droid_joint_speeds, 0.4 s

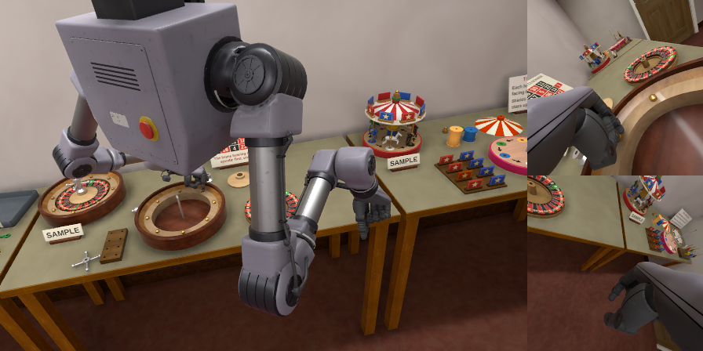R joints -30 11 138 0 -90 0, 242 -332 230, -32 -20 -93, 94 4 -33, 10, tips 15 29 124, 22 64 126, 5 44 74, -11 40 66, -27 38 59. L joints -26 33 97 72 -35 -58, 317 368 65, 13 -9 -99, -81 57 -16, 0, tips 21 -44 80, 20 -48 125, 5 -43 74, -11 -40 67, -27 -38 60. Torso joints 658. Base. Camera -399 -555 879, 63 53 -57, 58 -81 -10

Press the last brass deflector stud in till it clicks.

[-0.01, 0.01, 0.01, 0.00, 0.00, 0.01, 0.90, 0.000, 0.000, 0.000, 0.000, 0.000, 0.000, 0.000, 0.000, 0.000, 0.000, 0.000, 0.000, 0.000, 0.000, 0.000, -0.01, -0.03, -0.09, 0.09, 0.02, -0.15, 1.00, 0.000, 0.000, 0.000, 0.000, 0.000, 0.000, 0.000, 0.000, 0.000, 0.000, 0.000, 0.000, 0.000, 0.000, 0.000, -0.001, 0.000, 0.000, 0.000]
